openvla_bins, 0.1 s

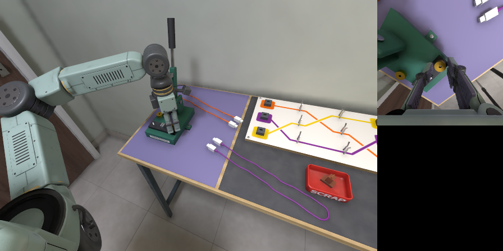R -61 -5 657, 11 69 71, 30 66 -69, 33. Camera 1328, -11 -70 -71

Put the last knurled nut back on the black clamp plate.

128 127 128 123 100 99 70
